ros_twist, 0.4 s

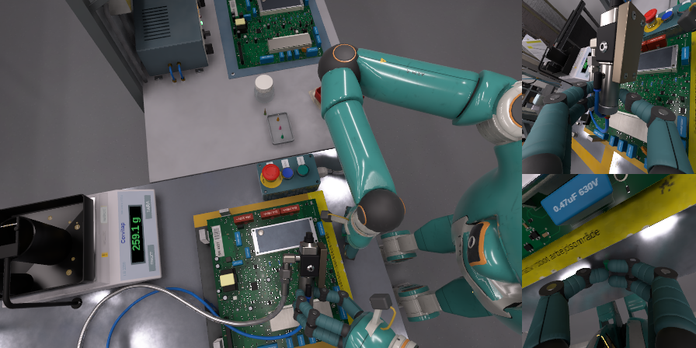R 364 -119 -14, 0 0 -100, -40 -92 0, 0, tips 0 -9 129, 12 6 130, -12 6 130. L 506 -11 140, 63 -64 -45, -72 -24 -65, 22, tips 0 20 145, 12 -19 146, -12 -19 146. Camera 571 -29 737, -4 -35 -93, -98 19 -3

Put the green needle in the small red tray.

right_twist: {linear: {x: -0.001, y: 0.000, z: 0.028}, angular: {x: 0.00, y: 0.00, z: 0.00}}
right_gripper: {position: 0.000}
right_thumb: {thumb_x: 0.000, thumb_y: 0.000, thumb_z: 0.000}
right_index: {index_x: 0.000, index_y: 0.000, index_z: 0.000}
right_middle: {middle_x: 0.000, middle_y: 0.000, middle_z: 0.000}
left_twist: {linear: {x: 0.000, y: 0.000, z: 0.000}, angular: {x: 0.00, y: 0.00, z: 0.00}}
left_gripper: {position: 0.008}
left_thumb: {thumb_x: 0.000, thumb_y: 0.000, thumb_z: 0.000}
left_index: {index_x: 0.000, index_y: 0.000, index_z: 0.000}
left_middle: {middle_x: 0.000, middle_y: 0.000, middle_z: 0.000}
